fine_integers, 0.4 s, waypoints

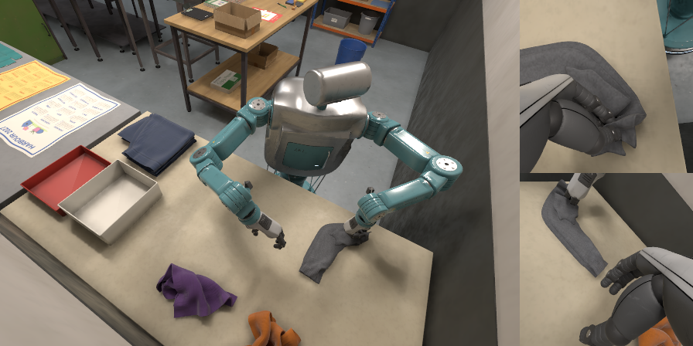R 601 -158 931, -1 0 -100, 32 95 0, 60, tips 15 9 125, 21 84 126, 4 84 125. L 494 213 844, -9 70 -71, -9 70 71, 0, tips 18 -42 123, 21 -56 126, 3 -50 123. Base. Camera 928 -207 1684, -62 0 -79, -9 99 7
60119,-15809,93107,-5084,-30949,-3,5965,1466,917,12465,2147,8371,12579,373,8392,12527,49405,21251,84380,1786,-28489,-11760,0,1750,-4226,12312,2057,-5647,12560,268,-5016,12303,0,0,0

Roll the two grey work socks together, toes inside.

60109,-15803,93126,-5083,-30951,-16,6006,1466,951,12465,2139,8316,12579,380,8336,12534,49613,20031,84721,1710,-26687,-15193,0,2100,-7714,10286,1944,-2919,11154,449,-4200,11848,1,-17,-5
